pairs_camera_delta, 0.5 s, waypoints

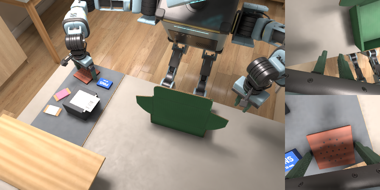R -291 -119 1200, 5 56 83, -80 -48 37, 110. L 381 42 891, 4 55 83, -65 -62 44, 28. Base. Camera 941, -5 -56 -83

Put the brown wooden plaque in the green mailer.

R: position x=+0 y=+4 z=+6 rotation rx=-0.1 ry=+0.0 rz=+0.0 grip=-40 | L: position x=+0 y=+0 z=+0 | base forward=+0 left=+0 turn_left=+0.0
